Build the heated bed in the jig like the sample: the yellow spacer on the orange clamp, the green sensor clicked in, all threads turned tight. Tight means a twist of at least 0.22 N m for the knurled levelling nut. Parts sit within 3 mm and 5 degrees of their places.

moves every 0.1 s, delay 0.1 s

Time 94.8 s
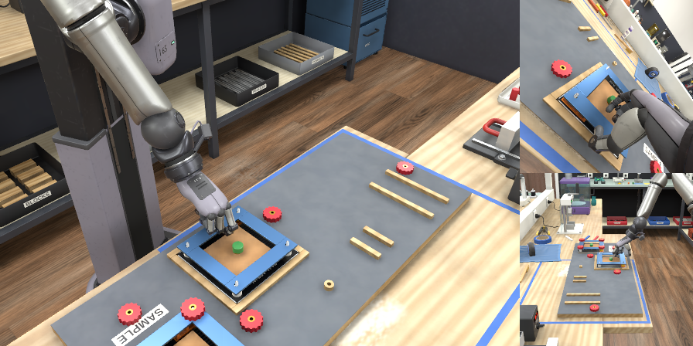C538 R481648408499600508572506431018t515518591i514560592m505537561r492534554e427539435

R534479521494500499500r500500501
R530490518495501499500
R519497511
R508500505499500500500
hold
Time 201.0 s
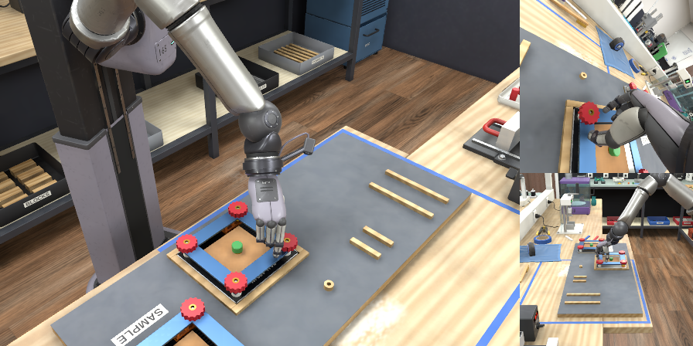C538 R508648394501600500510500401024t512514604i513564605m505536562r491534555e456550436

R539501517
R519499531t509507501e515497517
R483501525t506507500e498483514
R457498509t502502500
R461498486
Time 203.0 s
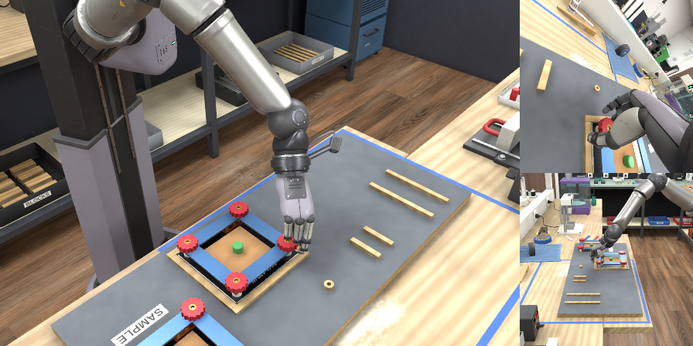C538 R516649401499600500511500401024t513514605i513565605m505536562r491534555e462551441

R460498485t500501500
R476500471t499499500i497493499
R514498477i498492499
R542500493i499498500
R539500517
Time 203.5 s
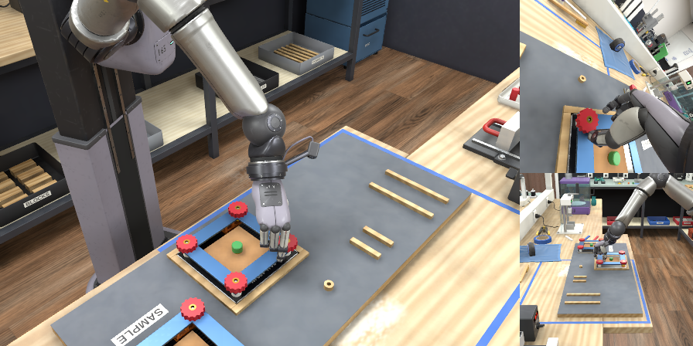C538 R511649394499600500510500401027t503510603i513564605m505536562r491534555e459552437

R521499533t511504501e515496518
R487499526t514508501
R459499509t503503500
R460498485t500501500
R474500470
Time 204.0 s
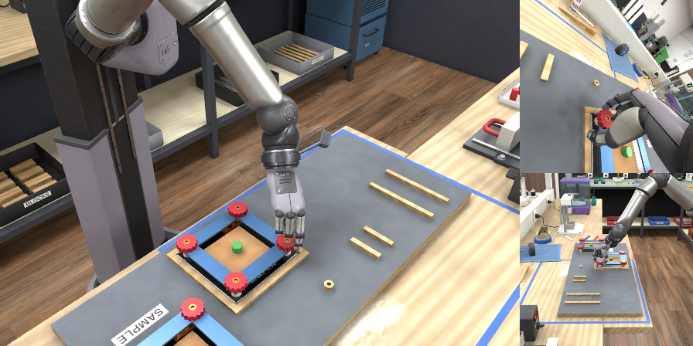C538 R509649400499600500511500401027t514514604i515571606m505536562r491534555e459548441

R512498477i497492499
R540500491t500501500i500498500
R531500508t500500501
R509499516t510504501i500501500
R493499513t516508501
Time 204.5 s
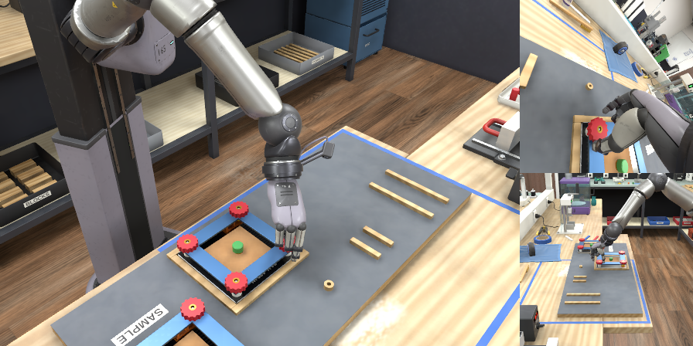C538 R514648396500600500511500401028t508510605i513564605m505536562r491534555e461552439

R489500507
R492499502t501501500
R497498501
Rt498499500
hold
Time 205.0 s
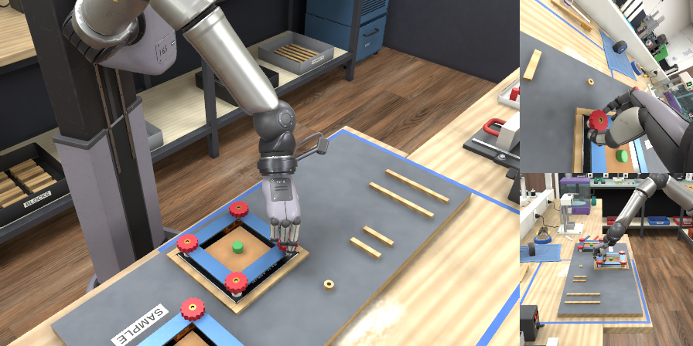C538 R512649398500600500510500401024t513514605i512565605m505536562r491534555e460550440

hold
Rt499504500i500496500
Rt499505500i500495500
Rt500505500
Rt500499500i500499500
Rt501510498i502489498m500500499r500500499
Rt502521494i503478494m500500497r500500497
Rt503529490i504471489
Ri504472490m500500497
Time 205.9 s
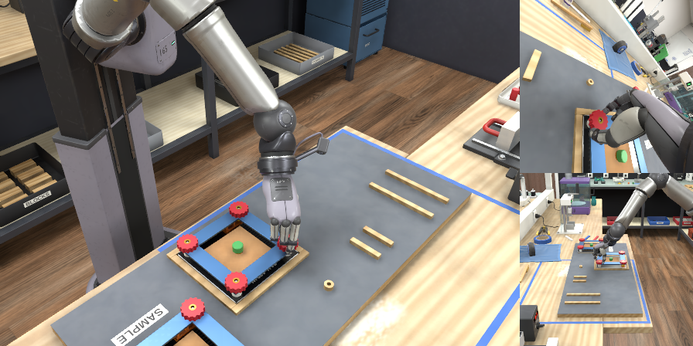C538 R512649398500600500510500401018t513518604i513561605m506536561r491534553e460550440

Rt502529490i504471489m500500497r500500498
R501499502r500500498
Rm500500497r500500498
hold
R502499502m500500497r500501498
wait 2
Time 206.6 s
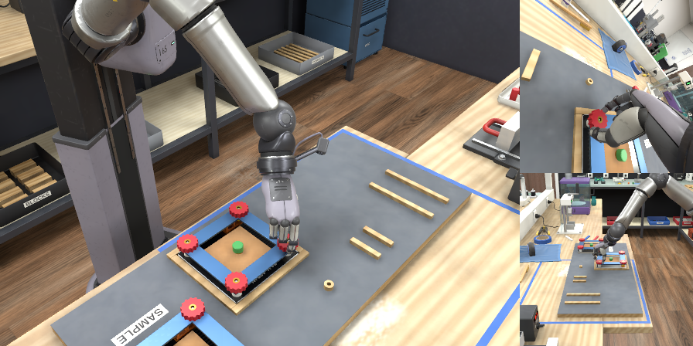C538 R511649398500600500510500400017t514519604i516561605m506536555r491535549e460550440

R502498502500503499500t502528490m500501498r500501498
R503498502500511499500
R503498502500517499500
R503498501500521499500e512508504
R503498501500522500500
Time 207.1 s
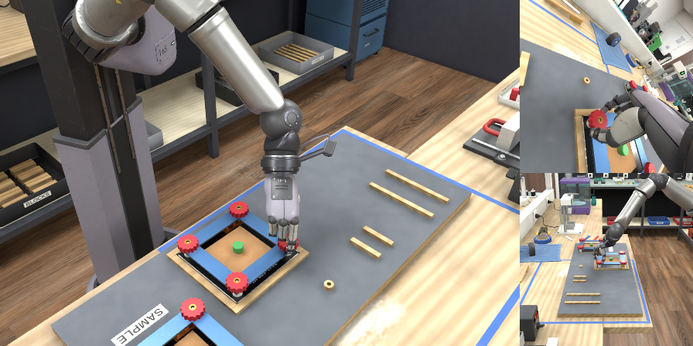C538 R512648398500600500492500400017t510519604i517560605m506537553r491536547e462552440

R502498502500522500500t507529490
R502499502500522500500
R501498502500522500500t512528490
R501498502500523500500
R501498502500523500500t516528489
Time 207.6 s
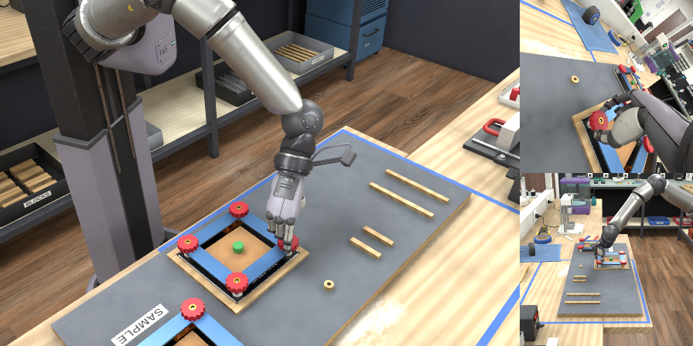C538 R512648398500600500456500410015t505521603i519559605m506537553r491536547e467557441

R501498502500520500500
R500498502500515500500t519528489i498472488
R500498502500512499500
R499499502500498500500t520528489
R499499502
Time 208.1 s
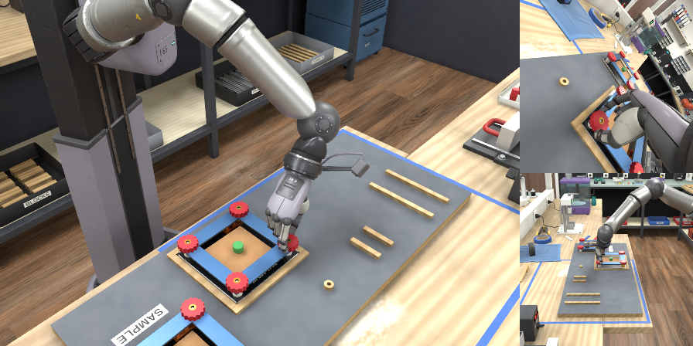C538 R513649398500600500443500418015t506521603i517560605m506537553r491536547e469560441

hold
Rt519529489
hold
R500499502500502500500t514523493i500476492
R499498501t505508499i499492499
